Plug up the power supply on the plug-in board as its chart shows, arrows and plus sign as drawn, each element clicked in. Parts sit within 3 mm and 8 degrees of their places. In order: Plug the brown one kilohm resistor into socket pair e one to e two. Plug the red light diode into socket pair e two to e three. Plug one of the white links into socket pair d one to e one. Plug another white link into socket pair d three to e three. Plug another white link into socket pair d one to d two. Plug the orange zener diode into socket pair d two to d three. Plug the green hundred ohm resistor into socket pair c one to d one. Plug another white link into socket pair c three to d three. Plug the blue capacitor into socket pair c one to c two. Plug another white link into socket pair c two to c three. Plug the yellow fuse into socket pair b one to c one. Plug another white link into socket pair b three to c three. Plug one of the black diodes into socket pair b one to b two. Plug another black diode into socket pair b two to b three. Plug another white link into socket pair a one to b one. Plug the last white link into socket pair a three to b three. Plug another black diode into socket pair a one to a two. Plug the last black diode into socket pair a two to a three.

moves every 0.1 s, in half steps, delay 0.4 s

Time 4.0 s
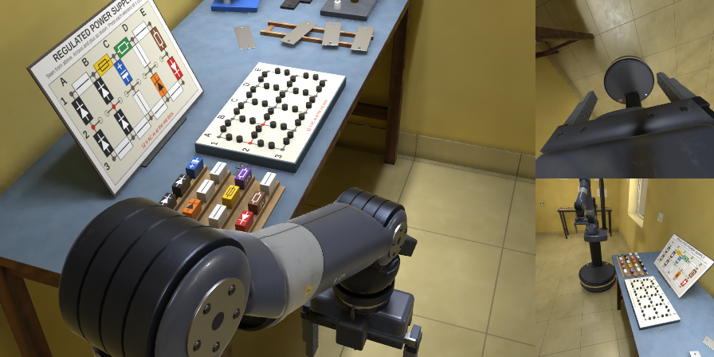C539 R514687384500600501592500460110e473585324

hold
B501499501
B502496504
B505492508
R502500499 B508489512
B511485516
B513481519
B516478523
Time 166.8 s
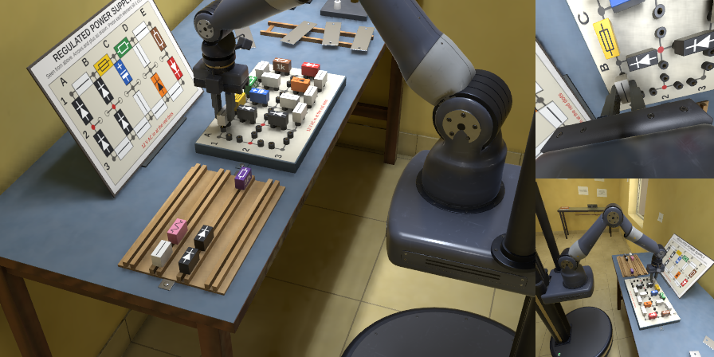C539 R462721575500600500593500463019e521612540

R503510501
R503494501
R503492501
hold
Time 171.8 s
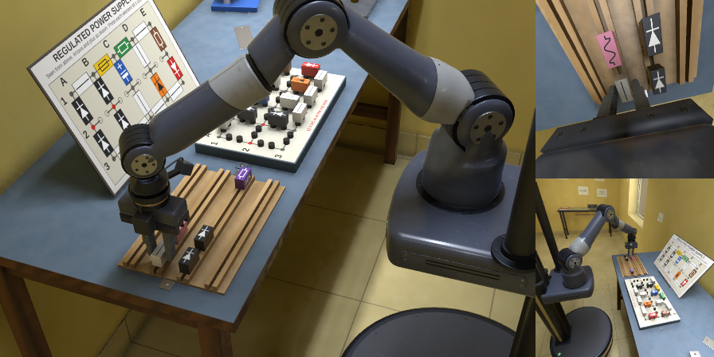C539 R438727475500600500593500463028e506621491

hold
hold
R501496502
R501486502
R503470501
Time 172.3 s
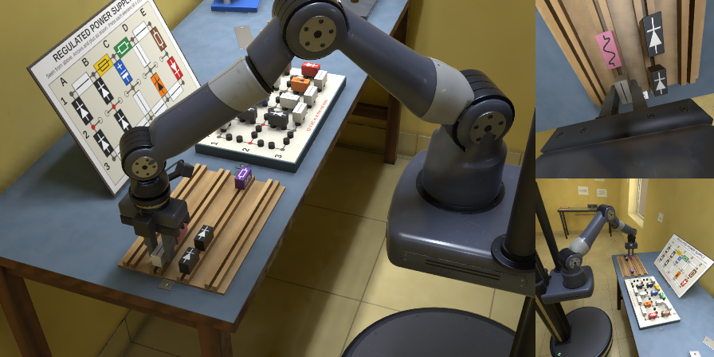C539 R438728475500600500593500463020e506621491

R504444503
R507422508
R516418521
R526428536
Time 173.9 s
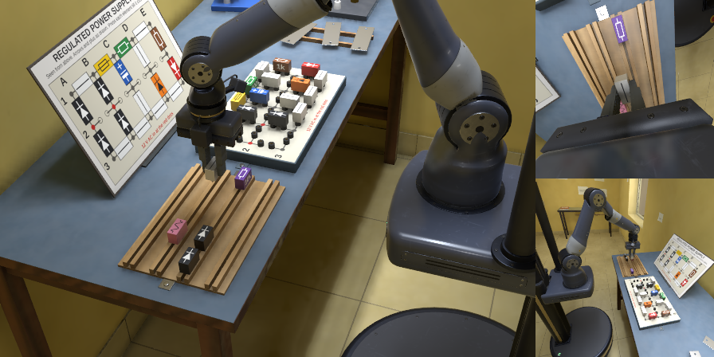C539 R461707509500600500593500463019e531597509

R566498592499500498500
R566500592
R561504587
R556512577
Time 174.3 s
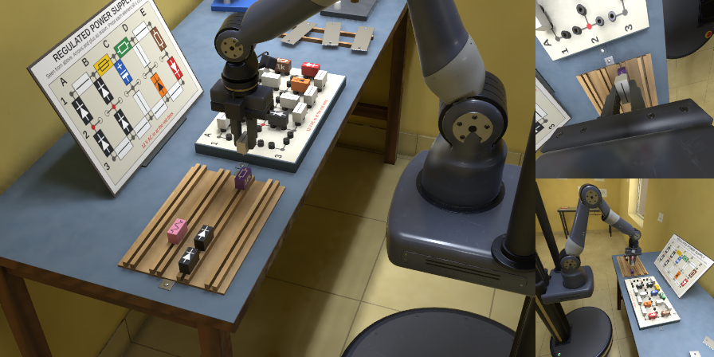C539 R477707532499600500593501463019e539593517

R541532558
R525548537
R513546520
R506532506
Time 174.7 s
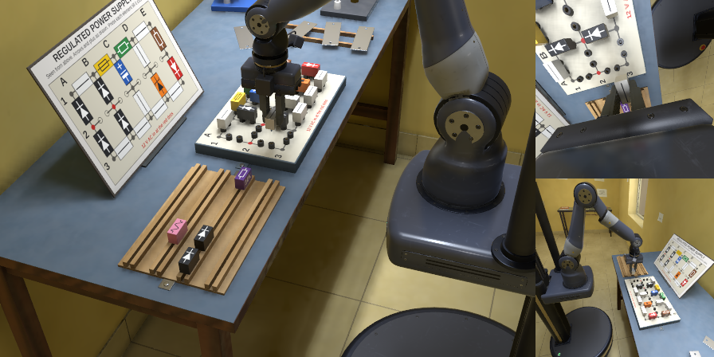C539 R489707550500600499593500463019e546591524

R503516501
hold
hold
R500506500
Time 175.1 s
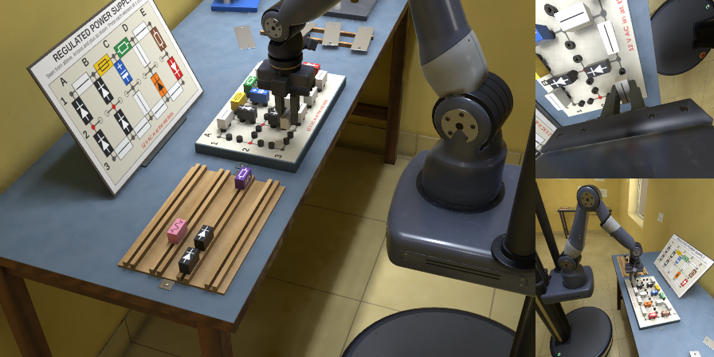C539 R496715561500600500593500463019e543594530

R498514501
R500520500
R500524500
R500528500
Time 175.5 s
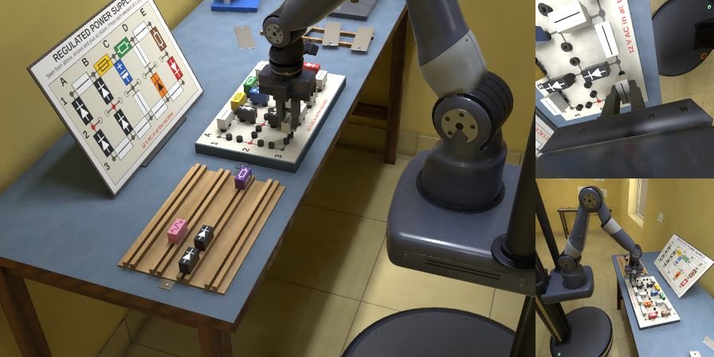C539 R497718561500600500593500463019e542595531

R502530499
R503526501
R503524501
R503510501
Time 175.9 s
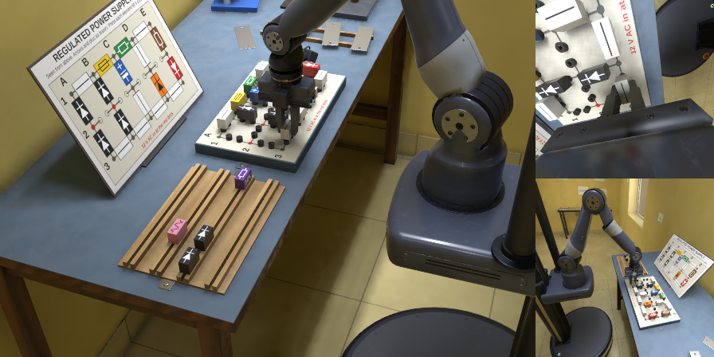C539 R496722561500600500593500463019e540596533

R503496501
R503492501
hold
hold
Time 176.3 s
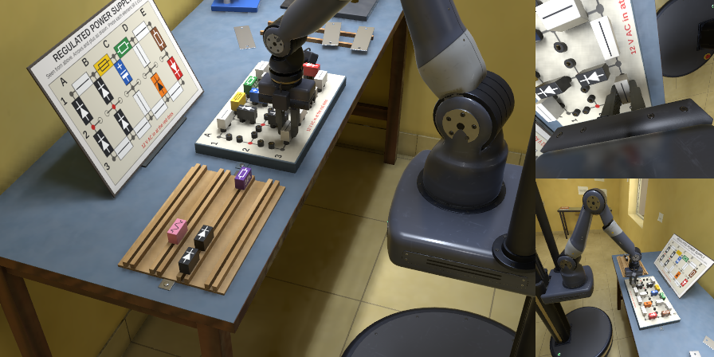C539 R496723561500600501593501463019e539597533

R503492501498500501510
hold
hold
hold
R500494500499500498507
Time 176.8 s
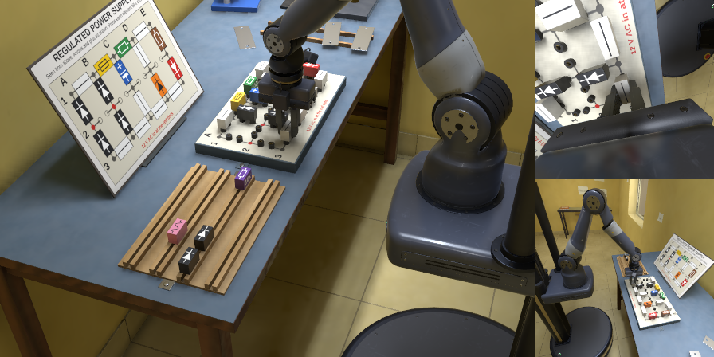C539 R496723561500600501593500463019e539597533

R502482499
R500464496
R494448489
R486448474
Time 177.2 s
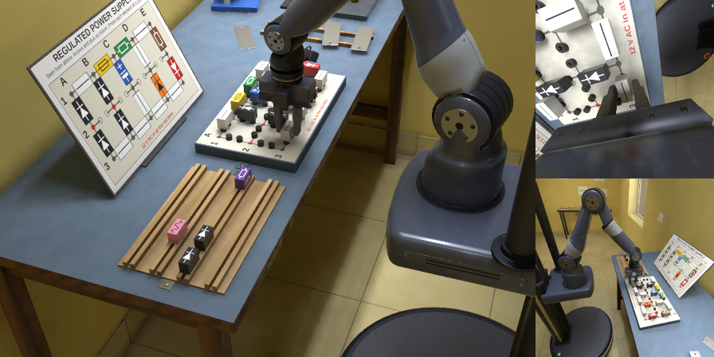C539 R497722561499600500593501463029e540596533

R477460453
R465478432
R457492417
R451498406
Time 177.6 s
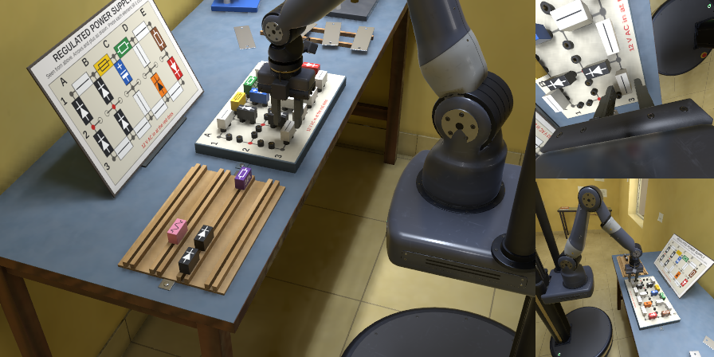C539 R496717561500600500593500463036e544594529

R450500404
R447500403
R448500405501500502500
R450500404
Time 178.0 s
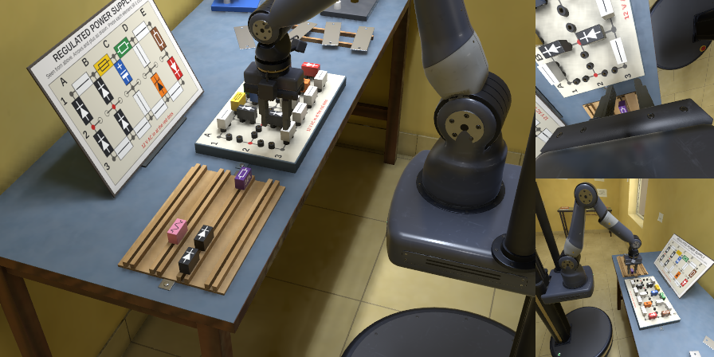C539 R489709547500600500593500463036e544592522

R450498404
R447498403
R448500405
R449504407
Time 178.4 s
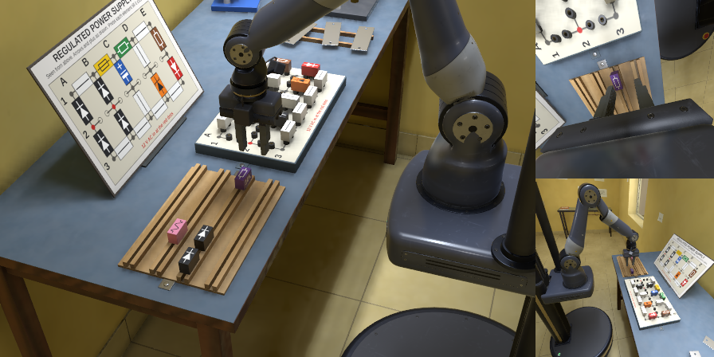C539 R478710526500600501593500463036e539593514

R451508406
R457520417
R466536439
R479542461
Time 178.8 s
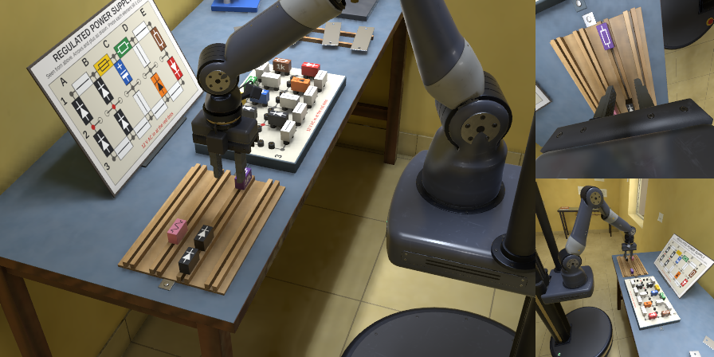C539 R467710505500600501593500463036e532596506

R491534484
R500520496
R503508501
hold
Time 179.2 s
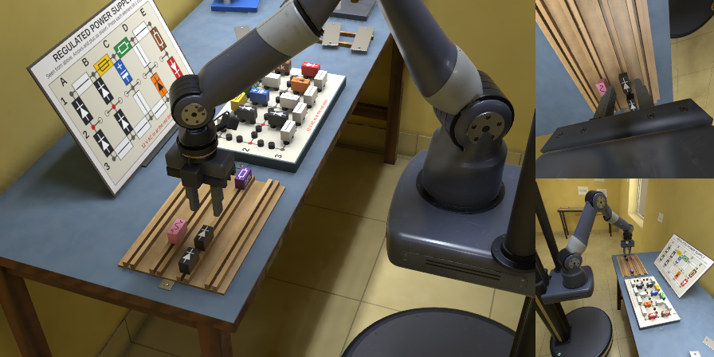C539 R457714487500600501593500463036e523603498

hold
R501514502
R501532502500500500492
R502540504
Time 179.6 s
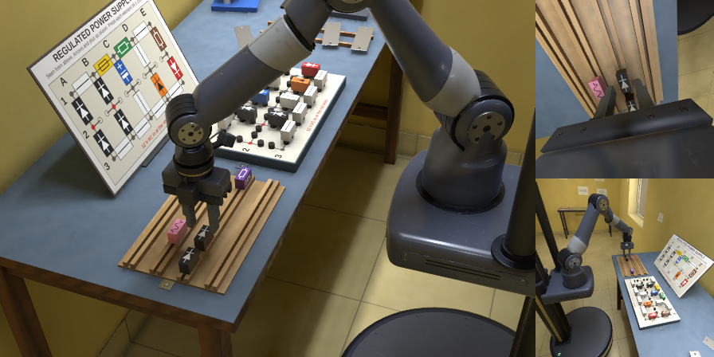C539 R456720484500600500593500463036e519606496

R502536504
R501520502
hold
hold
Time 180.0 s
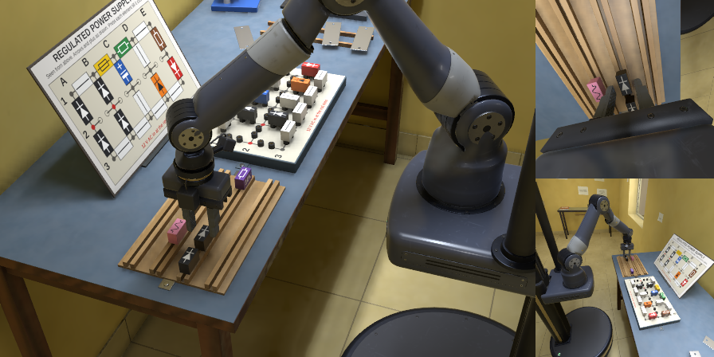C539 R456723484500600500593500463032e518607496

R503498501498500501482
hold
hold
hold
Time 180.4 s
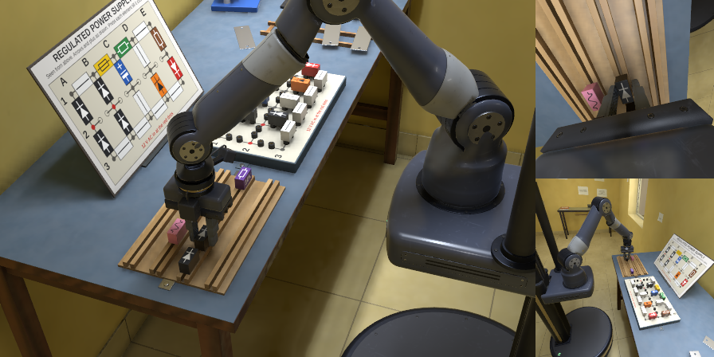C539 R456728484500600500593500463028e515610496

R503496501
R503488501
R504474503
R502450504
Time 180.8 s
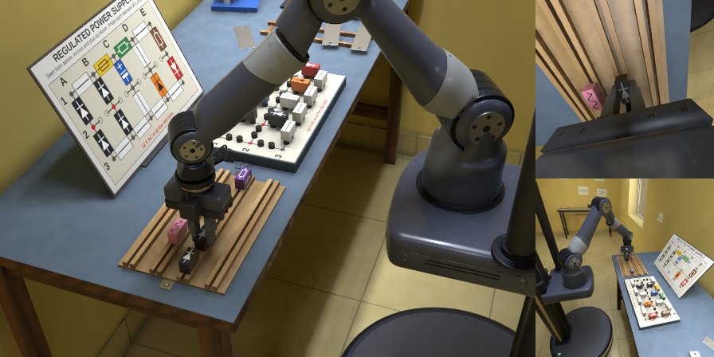C539 R456728484500600500593500463019e515610496

R502428508500496500500
R504420520500490500500
R507426533500482500500
R508450548500472500500
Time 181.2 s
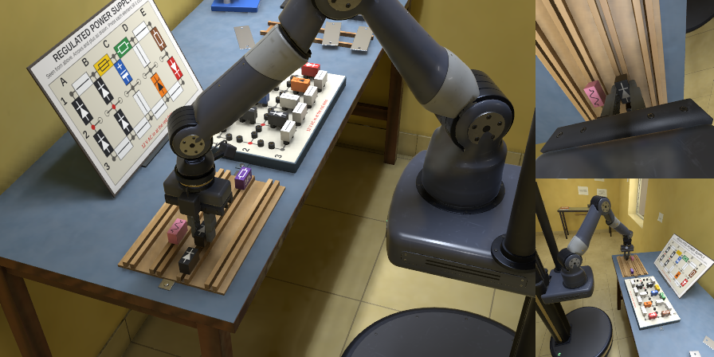C539 R456724485500600500593500463019e516608496

R510474560500466500500
R513490566502464499500
R513496566502464499500
R510498565500462500500
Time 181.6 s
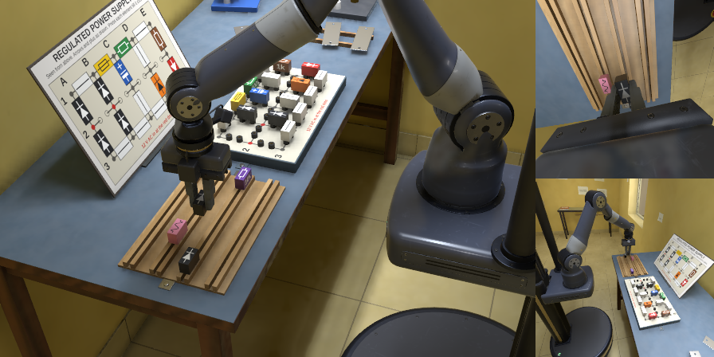C539 R456709490499600500596501473019e524601499

R511498567500462500500
R513500566500462500500
R513500566500462500500
R511498567500462500500
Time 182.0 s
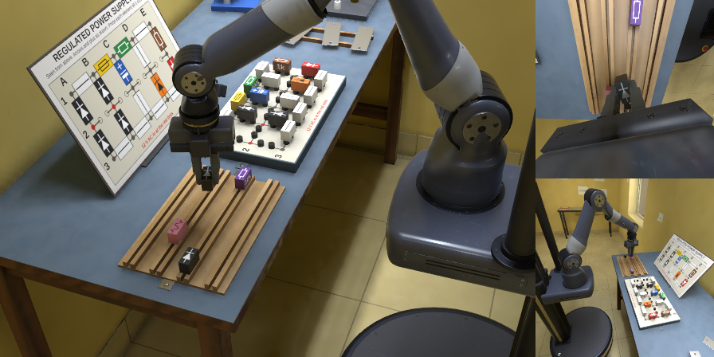C539 R459707503500600500600500500019e528599505

R511498567500462500500
R511500567502462499500
R512500564502462499500
R512498564500462500500
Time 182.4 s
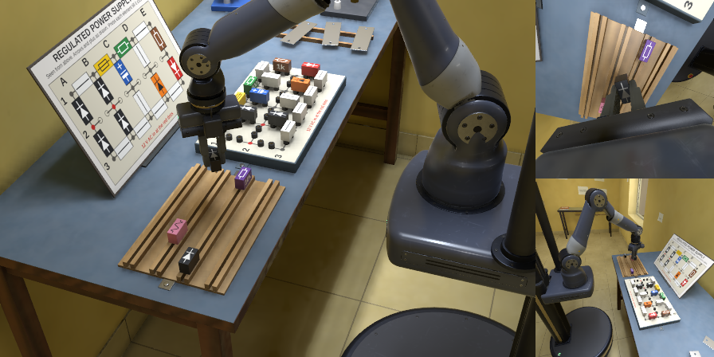C539 R461707518500600500596501528019e529598511

R511498567500462500500
R511498567500464500500
R512498564500464500500
R513498566500462500500
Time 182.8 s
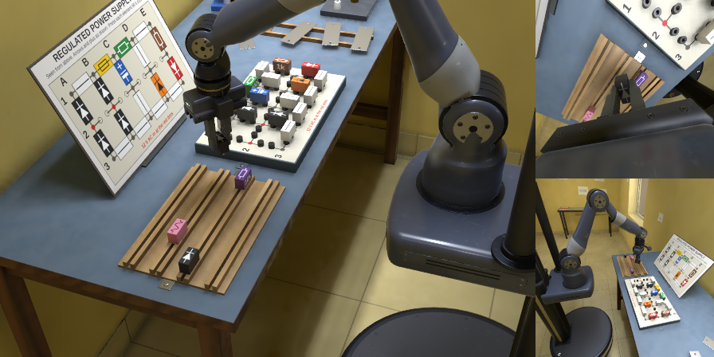C539 R463707532500600500584500554019e530598517

R510500565500462500500
R510506565500462500500
R511516562502464499500
R509532550503472501500
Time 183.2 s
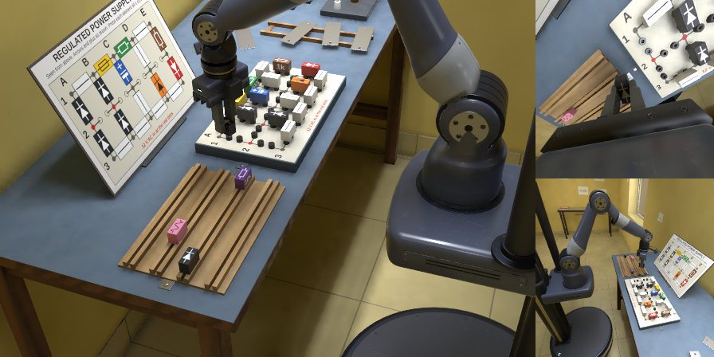C539 R464707544500600500568500573019e530599523

R507546533500480500500
R505542518500490500500
R503530505
R503514501
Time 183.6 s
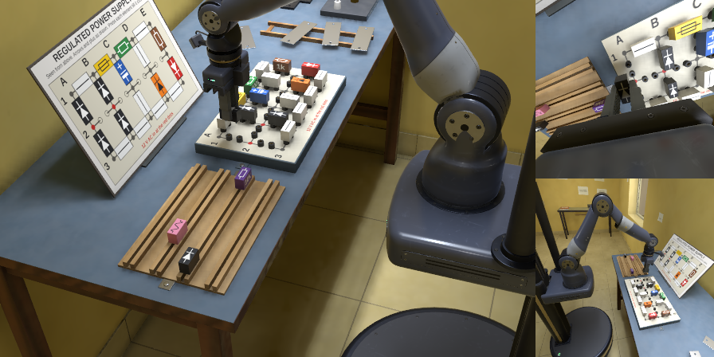C539 R466709560500600500543500590019e529601530

hold
R502498499500498500500
R502498499
hold
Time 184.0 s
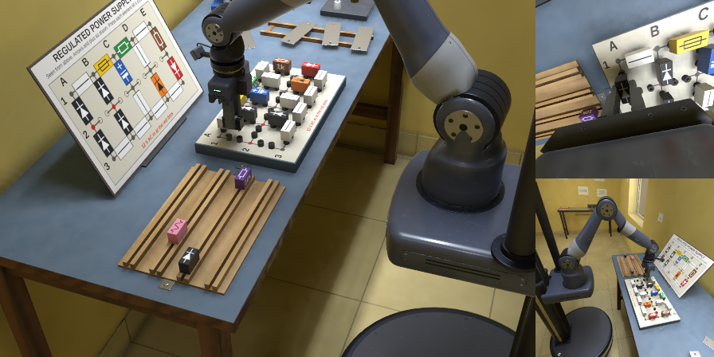C539 R467718563500600500537500593019e526605534

hold
R502508499
R502516499
R502520499
R502522499
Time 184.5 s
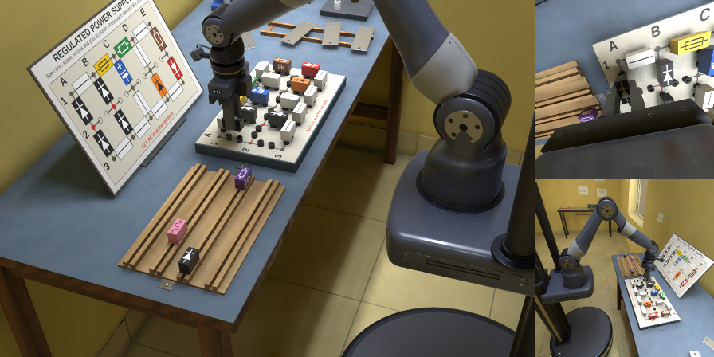C539 R467718563500600500536500593019e526605534

R502528499
R503532501
R503526501
R503524501
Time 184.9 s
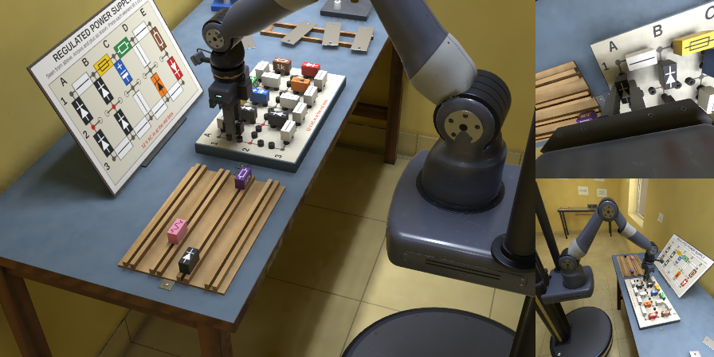C539 R467721563500600500537500593019e524606534

R503510501
R503494501
R503492501
R503490501
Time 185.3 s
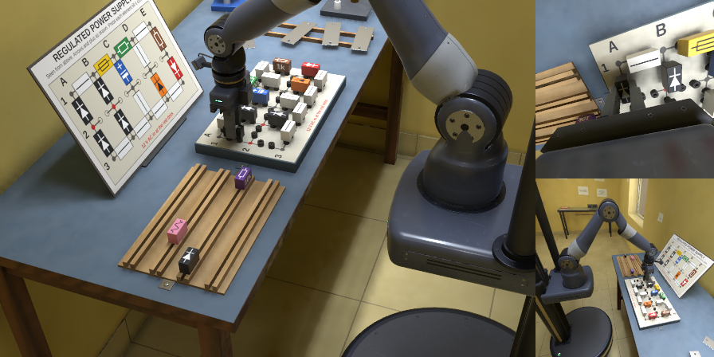C539 R467723563499600500537500593019e523607535

hold
hold
R503490501500500500510
hold
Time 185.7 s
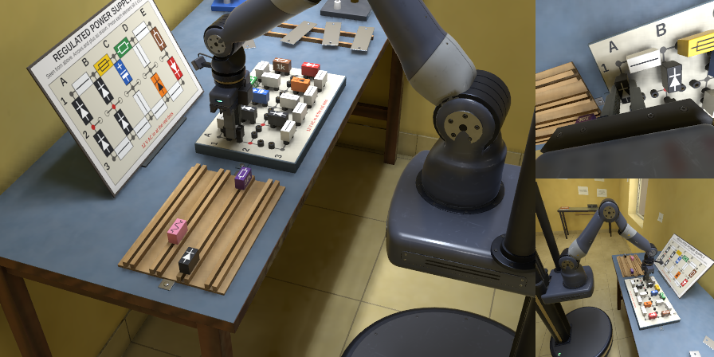C539 R467723563499600500537500593019e524607535

hold
hold
R502496499499500498507
R502482499
R502464495500502500500
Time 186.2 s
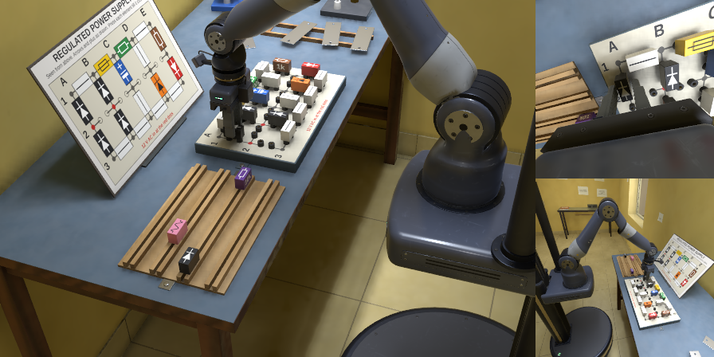C539 R467721563499600500537500593029e524606534

R500446487500506500500
R495446471500514500500
R492462452500524500500
R491480434500532500500
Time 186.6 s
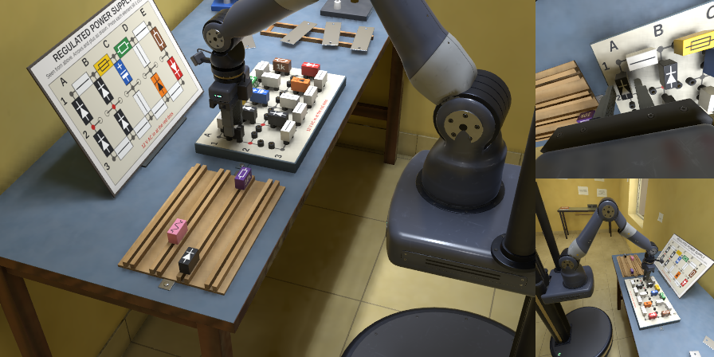C539 R467719563500600500537500593036e525606534

R488490424500536500500
R486498421500538500500
R486500421500540500500
R486500421500540500500
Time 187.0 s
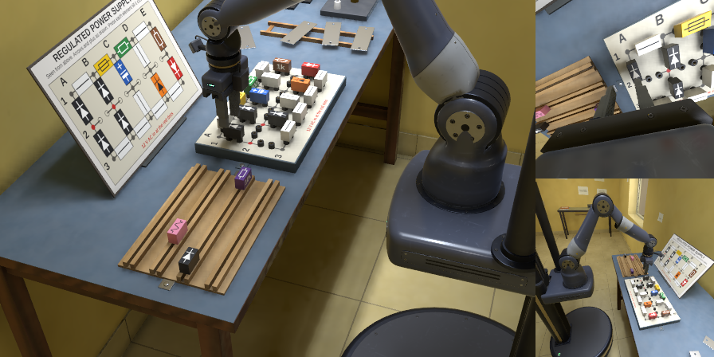C539 R466710555500600500549500587036e529601529

R486498421500538500500
R486498421500538500500
R486500421498540501500
R486500421499540503500
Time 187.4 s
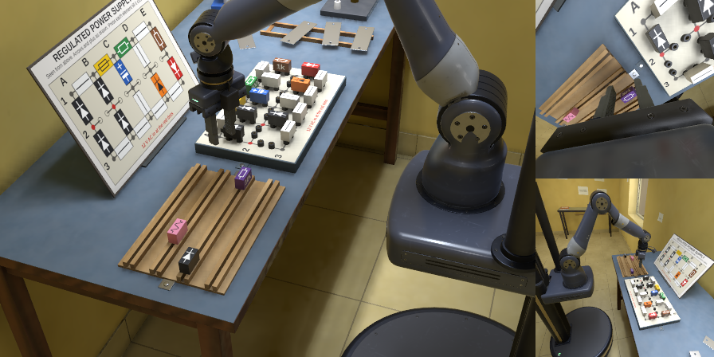C539 R463709538500600500572500570036e528600521

R486498421501540502500
R487498423500538500500
R486500421498540501500
R486498421498540501500
